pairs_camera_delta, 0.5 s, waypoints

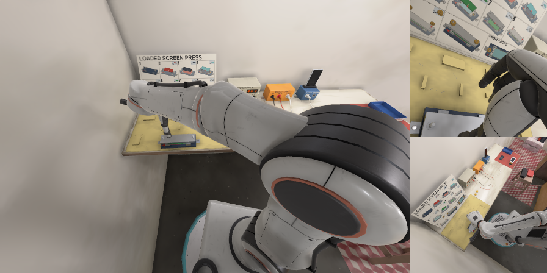R -150 -55 675, -1 62 78, 33 -74 59, 67, tips 22 6 177, 21 128 179, 9 62 105, -14 57 94, -31 55 84. Base. Camera 588, 0 -63 -78

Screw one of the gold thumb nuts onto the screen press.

position x=+116 y=-45 z=+37 rotation rx=+0.1 ry=+0.5 rz=+0.4 grip=-27 thumb thumb_x=+0 thumb_y=+19 thumb_z=+0 index index_x=+0 index_y=-20 index_z=+0 middle middle_x=+0 middle_y=+0 middle_z=-1 little little_x=+1 little_y=+0 little_z=-1 | base forward=+0 left=+0 turn_left=+0.0
